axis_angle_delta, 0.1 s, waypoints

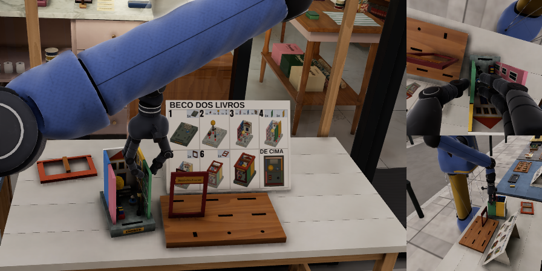R 542 -537 183, -1 2 -100, -12 99 3, 18, tips 0 -21 177, 15 20 178, -15 19 178. Base. Camera -678 -368 993, 84 -23 -49, -21 -97 8

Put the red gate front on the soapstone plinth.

position: 0.0 0.0 0.7; gripper: 2.6; thumb: 0.0 -0.7 0.0; index: 0.0 0.7 0.0; middle: 0.0 0.7 0.0
base: 0.0 0.1 0.0
